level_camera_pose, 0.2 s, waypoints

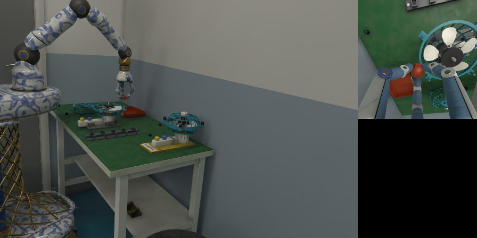R -291 343 1611, 1 100 1, -100 1 8, 23, tips 0 -19 146, 17 10 146, -17 10 147. Base. Camera 509, 2 27 96, 100 -9 0
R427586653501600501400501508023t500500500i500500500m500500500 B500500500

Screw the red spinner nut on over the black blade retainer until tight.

R416585645500600500402500478008t500516492i479488487m521488487
